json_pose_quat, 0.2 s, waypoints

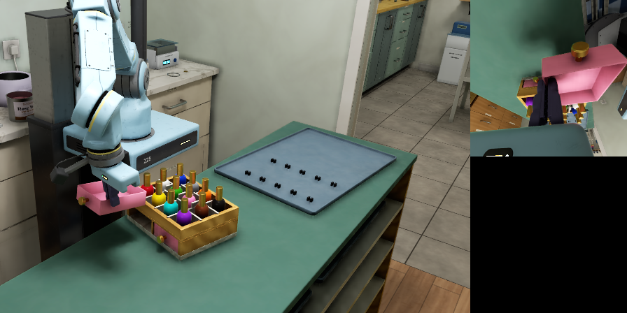R 445 -445 1012, 3 12 -99, -98 20 0, 2. Base. Camera 1105 -1088 1524, -47 78 -41, 84 54 7
{"arm": {"position": [0.445, -0.445, 1.012], "rotation": [0.050, -0.632, 0.772, 0.039], "gripper": 0.002}, "base": [0.000, 0.000, 0.000]}

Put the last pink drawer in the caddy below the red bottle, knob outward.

{"arm": {"position": [0.445, -0.444, 0.939], "rotation": [0.050, -0.632, 0.772, 0.037], "gripper": 0.000}}
